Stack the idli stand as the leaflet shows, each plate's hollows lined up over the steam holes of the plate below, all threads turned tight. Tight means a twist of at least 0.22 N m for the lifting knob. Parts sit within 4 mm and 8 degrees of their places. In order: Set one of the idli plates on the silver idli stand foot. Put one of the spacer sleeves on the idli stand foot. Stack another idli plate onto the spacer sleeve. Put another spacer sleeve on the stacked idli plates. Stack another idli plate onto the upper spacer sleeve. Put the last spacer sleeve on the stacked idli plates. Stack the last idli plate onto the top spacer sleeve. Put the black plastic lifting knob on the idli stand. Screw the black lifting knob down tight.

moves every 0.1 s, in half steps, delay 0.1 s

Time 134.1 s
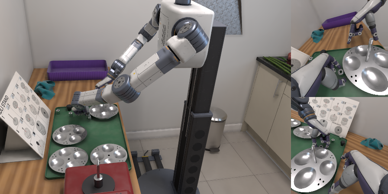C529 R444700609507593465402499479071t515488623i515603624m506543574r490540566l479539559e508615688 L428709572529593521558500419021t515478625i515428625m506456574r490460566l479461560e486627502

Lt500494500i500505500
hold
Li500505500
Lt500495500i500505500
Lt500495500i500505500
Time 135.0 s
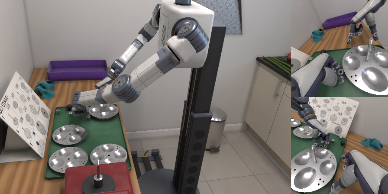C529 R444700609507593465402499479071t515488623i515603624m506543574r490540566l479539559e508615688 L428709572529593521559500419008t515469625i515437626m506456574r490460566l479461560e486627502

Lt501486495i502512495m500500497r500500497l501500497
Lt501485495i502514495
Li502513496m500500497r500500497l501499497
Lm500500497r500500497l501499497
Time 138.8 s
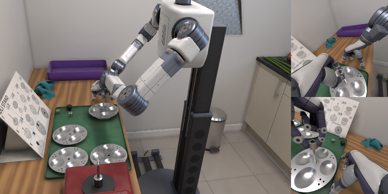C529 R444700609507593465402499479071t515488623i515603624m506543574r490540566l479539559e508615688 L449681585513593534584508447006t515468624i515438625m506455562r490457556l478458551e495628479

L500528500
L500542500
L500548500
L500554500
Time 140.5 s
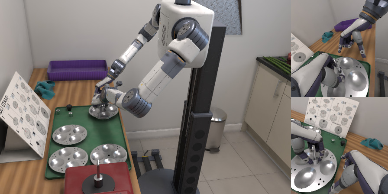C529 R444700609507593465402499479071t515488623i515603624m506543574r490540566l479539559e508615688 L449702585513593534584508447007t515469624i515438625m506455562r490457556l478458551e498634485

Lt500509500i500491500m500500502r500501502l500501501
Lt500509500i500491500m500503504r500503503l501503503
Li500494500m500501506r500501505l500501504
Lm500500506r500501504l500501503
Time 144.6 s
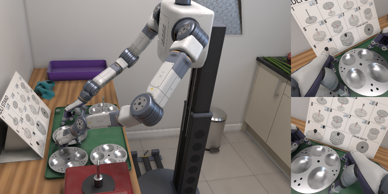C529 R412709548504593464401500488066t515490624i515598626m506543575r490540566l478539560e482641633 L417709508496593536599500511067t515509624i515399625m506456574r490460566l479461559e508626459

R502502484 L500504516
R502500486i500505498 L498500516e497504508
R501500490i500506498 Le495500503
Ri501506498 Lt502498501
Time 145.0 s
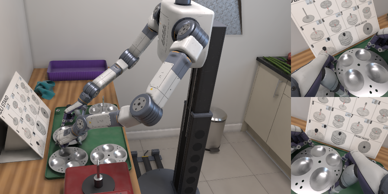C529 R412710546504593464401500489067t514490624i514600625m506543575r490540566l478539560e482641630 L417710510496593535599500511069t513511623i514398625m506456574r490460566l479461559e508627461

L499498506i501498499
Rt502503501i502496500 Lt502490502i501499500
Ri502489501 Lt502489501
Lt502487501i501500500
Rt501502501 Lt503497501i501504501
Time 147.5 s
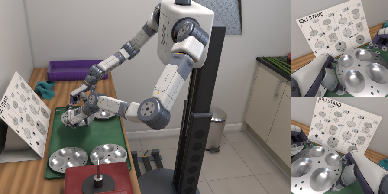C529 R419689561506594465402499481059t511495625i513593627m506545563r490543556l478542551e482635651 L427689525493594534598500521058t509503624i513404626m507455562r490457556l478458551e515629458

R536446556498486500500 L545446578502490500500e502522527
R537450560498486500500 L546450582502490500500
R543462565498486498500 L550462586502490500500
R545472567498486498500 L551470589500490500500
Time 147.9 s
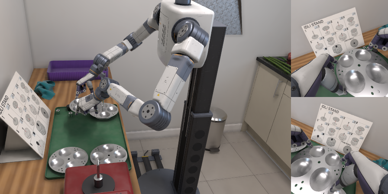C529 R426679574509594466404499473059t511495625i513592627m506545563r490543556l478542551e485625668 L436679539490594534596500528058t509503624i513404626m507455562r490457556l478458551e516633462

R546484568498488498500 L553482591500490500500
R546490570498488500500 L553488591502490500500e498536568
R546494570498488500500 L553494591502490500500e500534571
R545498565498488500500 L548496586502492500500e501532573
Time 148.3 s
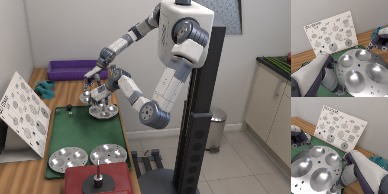C529 R435676590511594467406499466059t511495625i513593627m506545563r490543556l478542551e492614683 L447676555487594533594500535058t508503624i513404626m507455562r490457556l478458551e517641473

R538502554498488498500 L541500575502492500500e504526565
R532504543500490498500 L533502562502494500500
R523512522 L520510539
R514518504498496500500 L509516520500500500500
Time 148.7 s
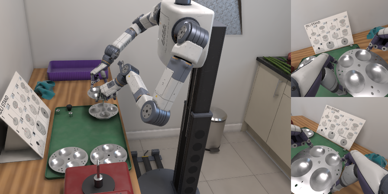C529 R441677602513594468408500461059t511495625i513592627m506545563r490543556l478542551e498602692 L456676568486593533592500540058t508503624i512404626m507455562r490457556l478458551e518646486

R509514495 L501512508
hold
L499498508502500500500
L499498508
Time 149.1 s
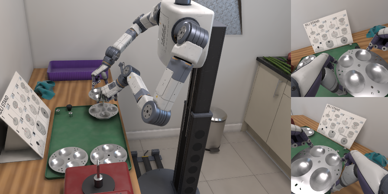C529 R442679602514594468408499460059t511495625i513592627m506545563r490543556l478542551e499602692 L456679569486594532592500540058t508503624i512404626m507455562r490457556l478458551e519647488

hold
R505498491
hold
hold
R507506493498504500500 L493504505502506500500
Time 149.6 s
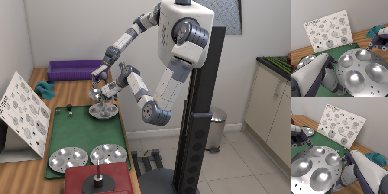C529 R441679602514594468408500460059t511495625i513592627m506545563r490543556l478542551e498602692 L456679569486594532591500541058t508503624i512404626m507455562r490457556l478458551e519647488

R509514493498510500500 L488510502502512500500
R509516493498510500500 L488514502500512500500
R509514493498508500500 L490514502500510500500
R507512493 L493510505
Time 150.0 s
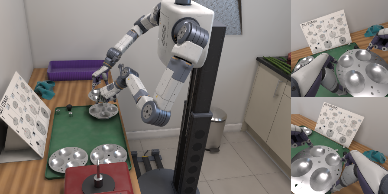C529 R442681603512594467406500465059t511495625i513592627m506545563r490543556l478542551e500604692 L455681569488594533593500536058t508503624i512404626m507455562r490457556l478458551e519646486

R505510491 L497508506
R505508491 L499508506502502500500
R505508491 L499508506
hold
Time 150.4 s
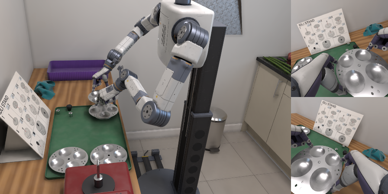C529 R442684603511594466405499467059t511495625i513592627m506545563r490543556l478542551e501606691 L454684568489594533594500533058t508503624i512404626m507455562r490457556l478458551e519646485

hold
L499498508
hold
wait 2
R505512493 L499510508
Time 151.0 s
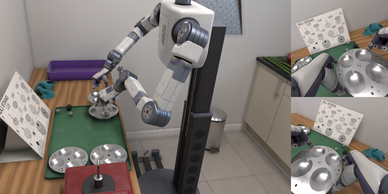C529 R442684603511594466405499468059t511495625i513592627m506545563r490543556l478542551e501606691 L454684568489594533594500533058t508503624i512404626m507455562r490457556l478458551e519646485

R505528493 L499524508e499502504
R507544493 L499542508e503504505
R505552493 L499550508e507504507
R505552491 L499550508e509506509
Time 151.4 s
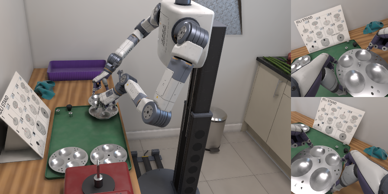C529 R442692603511594466405500468059t511495625i513592627m506545563r490543556l478542551e502611689 L454692568489594533594500533058t508503624i512404626m507455562r490457556l478458551e520647485

R505546491 L499544508e507506509
R505534493 L499532508e503504509
R505522491 L499520508
L499508508
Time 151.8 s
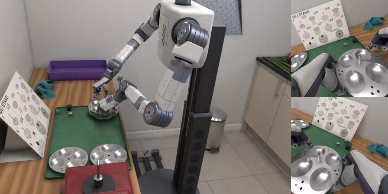C529 R442699603511594466405500467059t511495625i513592627m506545563r490543556l478542551e502615687 L454699568489594533594500533058t508503624i512404626m507455562r490457556l478458551e521647486

hold
hold
hold
R502502500t504506501i502499500m500500501r500500501l500500501 L502500500t507495502i503504501m500500501r500500501
R501502508t504500500i502505499m500499505r500498503l500500503 L505498491t507501501i503498500m500501505r500501502l501502502
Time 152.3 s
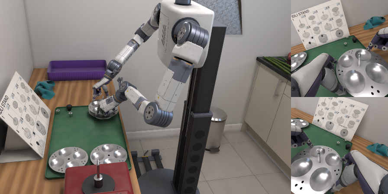C529 R442700603511594466405499467059t511495625i513592627m506545563r490543556l478542551e502615686 L454700568489594533594500533058t509503624i512404626m507455562r490457556l478458551e521647486

R498500514500500500500t503494499i502511498m500498510r500499505l501498506 L506498485t505507499i502492498m500503508r500501505l501501505
R495496518t502491498i501514497m500500508r500498505l501498507 L507496483t503510498i501490497m500501507r500502505l501502505
R493486517i501512496m500500506r500499504 L507488483m500500506r500501504l500501504
R494474513i500506498m500500503r500500502l500499503 L504476486m500499505
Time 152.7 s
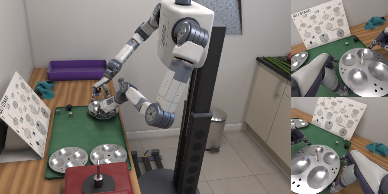C529 R441699606511593466405499468070t515489623i515603624m506544572r490541562l479540558e502613688 L456699565489593534595500533069t515511623i515398625m507457571r490459561l479460556e523647483

R497470508r500500502 L503472490r500500502l500500502
R499474508r500500502 L501474492r500500502
R499486504m500500501l500500501 L501484496r500500502l500500502e493494491
R500494502r500500502 Lr500500502
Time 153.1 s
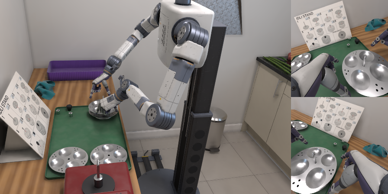C529 R441694608511593466405499467072t515488623i515606624m506543574r490541564l478539559e501609690 L456694563489593534595500533070t515513623i515398625m507456574r490459564l478460558e523646480

hold
Lr500501501l501500501
Lr500501501
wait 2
R493498495498504500500t500511502i500483502 L504500486t500488502i500505501
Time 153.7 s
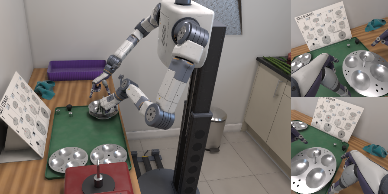C529 R441694608511593466405499467072t515488623i515606624m506544574r490541565l478539560e501608690 L456694563489593534595500533070t515513623i515398625m507456574r490460566l479460559e522646480

R485496490498508500500e495508493 L506500471502502502500i500505501
R478494483496514499500t500512501i500485501 L509502451t500492501
R469490475496520501500t500510500i500490500 L512504433504502501500t500497500i500498499
R462488468494524501500t500509500i500489500 L514506417504504501500e532470422
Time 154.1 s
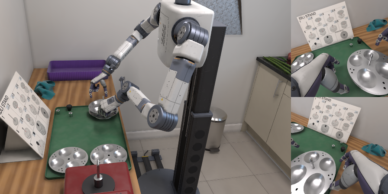C529 R437693605509593463403499474051t515500625i515588626m506544574r490541565l478539560e501610689 L457694557488593535595500532055t515502625i515407627m507456574r490460566l479460559e525644475

R457488465494528501500t500509500i500489500 L516506405504504501500t500501500i500493498e535460412
R453490463492530501500t500509500i500489500 L519506402506504501500t500496500i500497499m500500499r500500499l500500499e539452413
R451496460492532501500t500509500i500495500 L519506398506504501500t500499499i500496498m499500500r500500501l500501500e545446416
R453502463492532501500t500508500i500496500 L519506398504504501500t500499500e544442424
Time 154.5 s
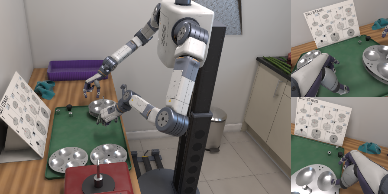C529 R428691598500590457400498494033t515511625i515575626m506544574r490541565l478539560e502620682 L461695537489592538596500529054t515500625i516407627m506456574r490460565l479460559e532637458

R455508463492532501500t500509500 L519504398504504503500m500500501r500500501l500500501e545440430
R455516463492532501500t500500499i500495499m500500499 L519504400506504503500t500501500e544438438
R455522463494532501500t501505499i501491499m500500497r500500498l501500498 L521506400506506501500
R457526463494530501500t500502499i500498499m500500499r500500501l501500500 L519506402
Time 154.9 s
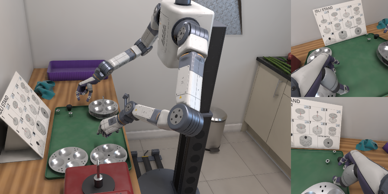C529 R416693589489588453402498520024t515518624i515570625m506543573r490541565l478539559e503636666 L465696513489590542597500525054t515500624i516407627m506456575r490460566l479461560e544621440

R459526465494530501500t500508499i500496499m500500499r500500499l501500499 L517506403504504501500t500498500i500494498
R464524470494526501500t499501500i499505500m500500502r500500502l500500501 L515506413504504501500t500493501i500499500m500500498r500500498l500500498
R469520475494522501500e494526445 L515506427504504501500t500501500i500496498m500500499r500500499l501500500
R478514483496516499500t500498501e494516461 L510502449t500502500
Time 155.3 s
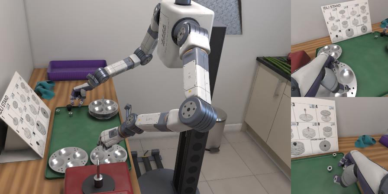C529 R408698583479585452408499538020t515522624i515571625m506543574r490541566l479539559e502644652 L468697495490589545597500522050t515497625i516406627m506456573r490460565l479461559e550611433

R486510488498510500500e498510471 L507502467m500500501r500500501l500500501
L504500484
hold
R500500500 L500500500i500494498
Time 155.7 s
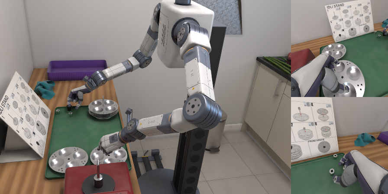C529 R406700581477585452409500542022t515521625i515572625m506543574r490541566l479539560e502646648 L469698491490589545597500522054t515500625i516407627m506456574r490460566l478461560e552608432

Lt500496500i500496499m500500499r500500499l501500499
Lt500491501i500501500m500500497r500500497l501500497
hold
Li500502500m500500497r500500497
Lt500507499i500493497m500500502r500500502l500500502
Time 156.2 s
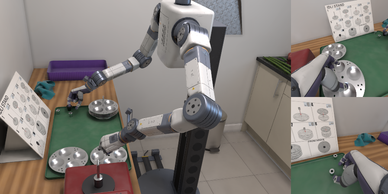C529 R406700581477585452409500542022t515521625i515572625m506543574r490541566l479539560e502646648 L469698491490589545597500522044t515493625i516411628m506456572r490460563l479461557e552608432

Li499491497m500500503
R498502498
R497510493 Lt500502500
R494520487 Lt500501500i500502500
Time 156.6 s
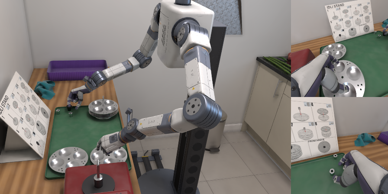C529 R406700581477585452409500542022t515521625i515572625m506543574r490541566l479539560e502646648 L469698491490589545597500522055t515500624i515403625m506456574r490460566l479461559e552608432

R491528480
R491530480
R492526485
R496522489
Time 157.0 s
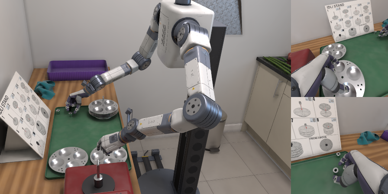C529 R404706577477585452409500542022t515521625i515572625m506543574r490541566l479539560e500647643 L469698491490589545597500522054t515500625i515405625m506456574r490460566l479461559e552608432

R495518491
R497514495
hold
R500502498
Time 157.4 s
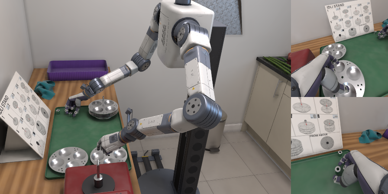C529 R404709576477585452409500542022t515521625i515572625m506543574r490541566l479539560e500648639 L469698491490589545597500522054t515500625i515406625m506456574r490460566l479461559e552608432

hold
hold
Rt500507500i500497501
hold
Ri500496500
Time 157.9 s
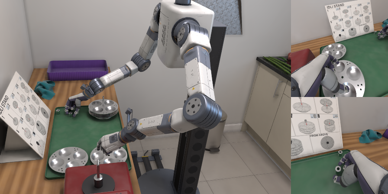C529 R404709575477585452409500542019t515524625i515572625m506543574r490541566l479539560e500648639 L469698491490589545597500522054t515500625i515406625m506456574r490460566l479461559e552608432

Rt500505500i500493500
Rt500505500i500493500
hold
Rt500505500i501493500
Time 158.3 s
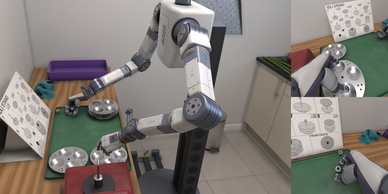C529 R404709575477585452409500542010t515530625i515566626m506543574r490541566l479539560e500648639 L469698491490589545597500522054t515500624i515406625m506456574r490460566l479461559e552608432

Rt500503499i501496499
Rt500507497i501491497m500500498r500500498l500500499
Rt501512496i502488496m500500497r500500497l500500497
Rt501514496i502487496l501500497
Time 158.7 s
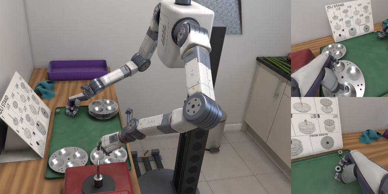C529 R404709575477585452409500542007t515531625i516563626m506544574r490541566l479539560e500648639 L469698491490589545597500522054t515500624i515406625m506456574r490460566l479461559e552608432

Rt501514496m500500497r500500497
Rt501514496m500500497r500500497l501501498
Ri501487496m500500497l500500498
Rm500500497r500500497l500500498
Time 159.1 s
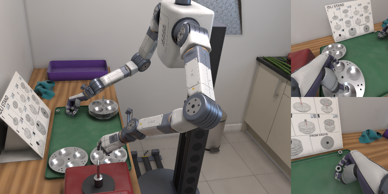C529 R404709575477585452409500542006t515532624i516562626m506544570r490541562l479540556e500648639 L469698491490589545597500522054t515500625i515406625m506456574r490460566l479461559e552608432

R500496500i502486495m500500497r500500497l500500498
R500482500t501514495m500500497l500501498
R506468503m500500497r500501497l500501498
R521454507e511494534
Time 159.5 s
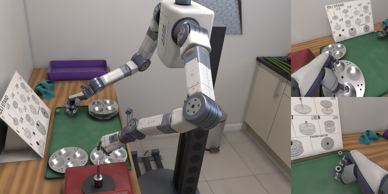C529 R404706576477585452409500542006t515532624i515562625m507544566r491541558l479540553e500648640 L469698491490589545597500522054t515500625i515406625m506456574r490460566l479461559e552608432

R543446510i502487496m500501497l500501498e523494546
R564444518500498500500r499501499e540494557
R578448520e550492558
R586450523500496500500
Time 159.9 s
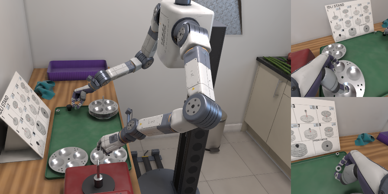C529 R414696578477585452409499542006t515532624i515562625m507545563r490542557l478541551e505647648 L469698491490589545597500522054t515500624i515406625m506456574r490460566l479461559e552608432

R586450521r500501499
R586448523500496500500
R584448521500496500500
R582450520498496500500e547474553
